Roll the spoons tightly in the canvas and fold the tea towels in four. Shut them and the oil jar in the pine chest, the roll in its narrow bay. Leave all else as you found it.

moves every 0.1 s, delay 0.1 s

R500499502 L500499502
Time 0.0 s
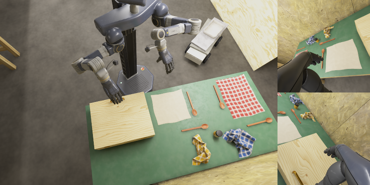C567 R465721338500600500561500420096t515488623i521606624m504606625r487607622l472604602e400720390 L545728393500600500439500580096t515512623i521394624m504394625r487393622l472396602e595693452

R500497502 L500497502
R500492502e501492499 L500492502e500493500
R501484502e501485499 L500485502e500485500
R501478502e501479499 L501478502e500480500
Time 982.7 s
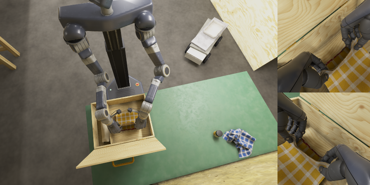C567 R465788298513596527542519411000t516543623i522557625m505557625r488552622l472554609e431749382 L497788304479595521508480598000t516457623i521442625m504444625r487449622l472447609e543737390

R501502501492500499500 L499502502491500499500
R501502501491500498500 L499502501491500498500i499513495e502506511
R501502500491500498500 L499502501492500498500
R500502500493500499500t500511496i499491497r500501500l500501500 L499502501493500499500t501489496i499510497m500504499r500499500l500499500
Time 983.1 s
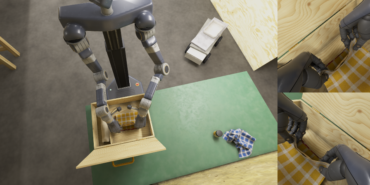C567 R465789298515598516542508410000t516543623i522557625m505557625r488552622l472554609e429751386 L497789304481598510508492599000t516457623i521442626m504444625r487449622l472447609e544739395

R500501501494500499500t499500499i499497499m499499499r500505500l500505500 L499502501493500499500t500499500i500504499m500499500r500495500l500495500
R500501501494500499500t499493501i499501500m499501500r500507500l500506500 L499502500494500499500t500506501i501500499m500498500r500493500l500494500
R500502501494500499500t499490501i500503500m500503500r500508500l499507500 L499501501494500499500t499509501i500497499m500496500r500492500l500493500
R500501501494500499500t499490502i500504500l500505500 L499501501494500499500t499510501i500496500m500496500l501494500
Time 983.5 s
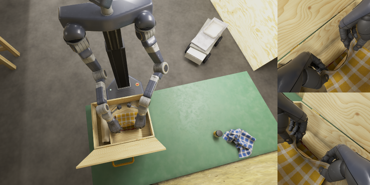C567 R465790297516599505542498409005t515538623i521558625m504558625r488558622l472560609e426753391 L497790303483598499508502600005t515462624i521443625m504442625r487442622l472441609e543743400

R500501501494500498500t500493501i500505500m500504500r500504500l500505500 L499501501494500499500i500496501m500496501r500496500l501495500
R501501500495500499500t500496500i500504500m500504500r500504500l501504500 L499500499495500499500t500504500i500496500m500496500r500496500l500495500
R501500499495500499500t500497500i500504500m500504500r500504500l500504500 L499499499496500499500t500503500i500496500m500496500r500496500l500496500
R501499498496500499500t500496500i500504500m500505500r500505500l500505500 L499499498496500499500t500504500i500495500m500495500r500495500l500495500
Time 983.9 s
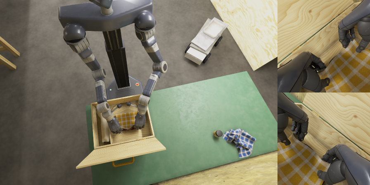C567 R466790296518598498542491410016t515531624i521563625m504562625r488563622l472565609e424754394 L497790302484598492508509599016t515469624i521438625m504438625r487438622l473435609e542744403

R501499499496500499500t500496500i500504500 L499499498496500500500
R501499499496500499500t500495500i500505500m500505500r500505500l500505500 L499499498496500500500t501505500i500495500m500495500r500495500l500495500
R501499499496500499500 L500499499496500499500i500497500m500497500l500497500
R501498499497500500500t500495500i500505500m500505500r500505500l500505500 L500499499496500499500t500506500i500495500m500495500r500494500l500495500
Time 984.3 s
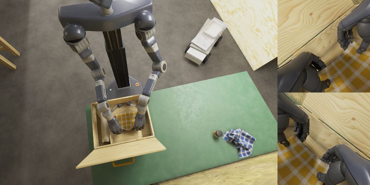C567 R467790295519598492542484411028t515525624i521569625m504569625r488569622l472571609e422754396 L496790301485598486509515598028t515474624i521432625m504432625r487431622l473429609e541746405

R501498499498500500500 L500499499t500503500i500497500m500497500r500497500l500497500
R501498498498500500500t500495500i500505500m500505500r500505500l500505500 L499498498498500500500t500505500i500495500m500495500r500495500l500494500
R501499498497500499500 L499498498497500500500t500503500i500497500m500497500r500497500l500497500
R501499499497500499500t500494500i500505500m500505500r500505500l500505500 L499499498t500506500i500494500m500494500r500494500l500495500
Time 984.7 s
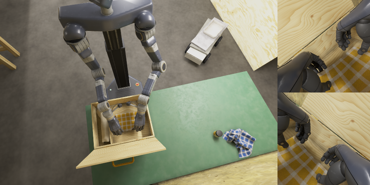C567 R467790294519597489542482411037t515521624i521573625m504573625r488574622l472575609e422754396 L496790300485597483509519598037t515479624i521427625m504427625r487427622l473424609e540746405

R500499500498500500500 L499498499498500499500i500496500m500496500r500496500
Ll500497500
R500499500 L499499501499500500500
L500500501
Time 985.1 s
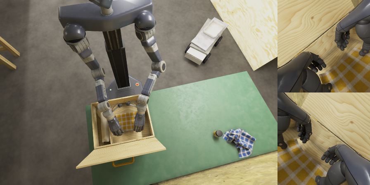C567 R467789293520597487542479412046t515516624i521577625m504577625r488578622l472579609e422755396 L496789299486597480509521597046t515484624i521423625m504423625r487422622l472420609e540747406

hold
hold
hold
R499492502 L500491502
R498482503 L501482503
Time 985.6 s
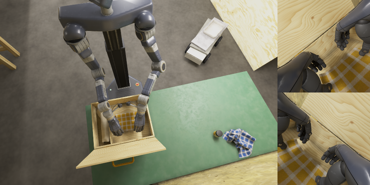C567 R467789293520597487542479412046t515516624i521577625m504577625r488578622l472579609e422754396 L496789299486597480509521597046t515484624i521423625m504423625r487422622l472420609e540747406

R498472503 L504472504
R497467503500499501500 L506467505501500499500e511493495
R495464503501498502500 L509464507503500498500e514489491
R494465502502497504500 L512465508504500497500e515488490
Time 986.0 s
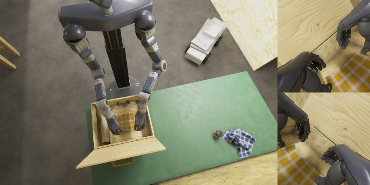C567 R466777294519597487543480412046t515516624i521577625m504577625r488578622l472579609e424754394 L498777301487597481509520598046t515484624i521423625m504423625r487422622l472420609e544744405

R493466502503496505500 L515465508504500497500
R493466502503496504500 L516466508504499497500
R492466502503497504500 L517467509504500497500
R491467501502497504500 L518467509505500497500
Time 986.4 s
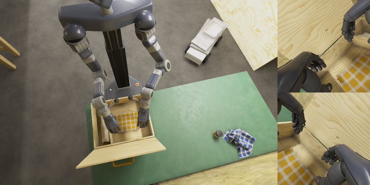C567 R463762295513599492549486414046t515516624i521577625m504577625r488578622l472579609e428751386 L505762304491599487509514599046t515484624i521423625m504423625r487422622l472420609e550739402

R490468501502498504500e515489479 L520468508505500497500
R489470500503498504500 L521469508504501497500
R489470500503498504500 L523470508504501497500
R487470499502499504500 L523470508504501497500e517480493
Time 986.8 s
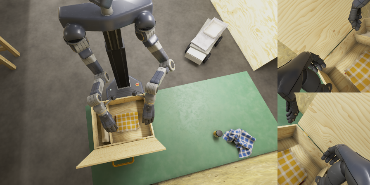C567 R459749295508600496552492415046t515516624i521577625m504577625r488578622l472579609e434746377 L515749308496600493510507599046t515484624i521423625m504423625r487422622l472420609e556733398

R487471499502499504500 L523471508504501498500e517479494
R487472500502498504500 L522472508504501498500e515480495
R490477500502499503500 L518477507503501498500
R493483500502499502500 L513483505502500498500
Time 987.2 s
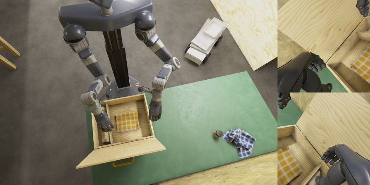C567 R454738294502600498554497416046t515516624i521577625m504577625r488578622l472579609e436741370 L524738311498600498512502599046t515484624i521423625m504423625r487422622l472420609e561726396

R495491500 L506491503
hold
R499500501
hold
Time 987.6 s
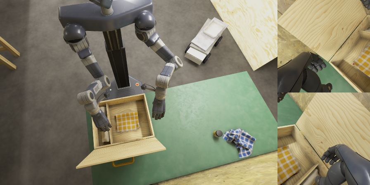C567 R452734294500600500555500416046t515516624i521577625m504577625r488578622l472579609e437738366 L528733312500600500512500599046t515484624i521423625m504423625r487422622l472420609e563723396

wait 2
B500501500
B501505500
B502510500
B502516500
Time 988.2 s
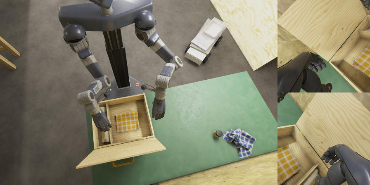C567 R453734294501600500555500416046t515516624i521577625m504577625r488578622l472579609e439738366 L528733312500600500512500599046t515484624i521423625m504423625r487422622l472420609e566723396

B503522500
B504527501
B505532501
B505537501
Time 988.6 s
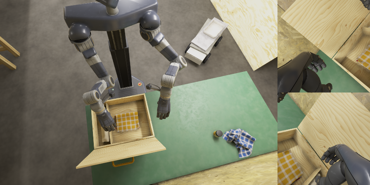C567 R463734295501600500555500416046t515516624i521577625m504577625r488578622l472579609e450738367 L539733313500600500511500599046t515484624i521423625m504423625r487422622l472420609e577723397

B506541500
B507545500
B507549501
B507553501
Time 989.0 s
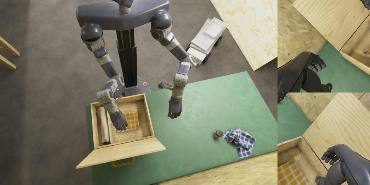C567 R482734296501600500555500416046t515516624i521577625m504577625r488578622l472579609e470738369 L558733314500600500511500599046t515484624i521423625m504423625r487422622l472420609e597723398

B508556501
B509559501
B509561501
B509564501
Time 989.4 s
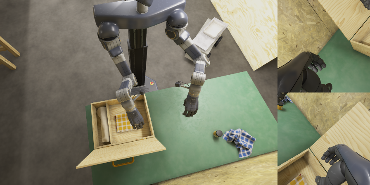C567 R504734298501600500555500417046t515516624i521577625m504577625r488578622l472579609e489738370 L580733317500600500511500599046t515484624i521423625m504423625r487422622l472420609e616723400

B509566501
B510567501
B510567501
B510568501
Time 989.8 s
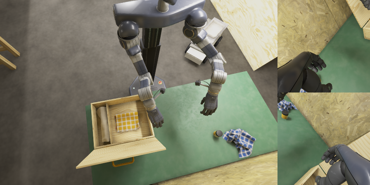C567 R534734301501600500555500417046t515516624i521577625m504577625r488578622l472579609e518738373 L609733319500600500511500599046t515484624i521423625m504423625r487422622l472420609e645723403

B510568501
B510567501
B509566501
B509565501
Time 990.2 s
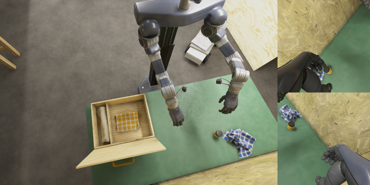C567 R564734303500600500556500417046t515516624i521577625m504577625r488578622l472579609e548738375 L640734322500600500510500599046t515484624i521423625m504423625r487422622l472420609e675723406

B509563501
B509561501
B509558501
B508555501
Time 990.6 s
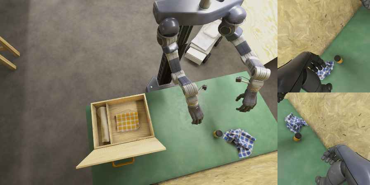C567 R596734306500600500556500417046t515516624i521577625m504577625r488578622l472579609e583738378 L671734325500600500510500599046t515484624i521423625m504423625r487422622l472420609e709723410

B507552501
B507548501
B507544501
B506539500
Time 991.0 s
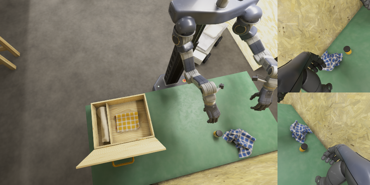C567 R616734308500600500556500417046t515516624i521577625m504577625r488578622l472579609e600738380 L692734327500600500510500600046t515484624i521423625m504423625r487422622l472420609e726723412

B505535500
B504530500
B503525501
B503519501
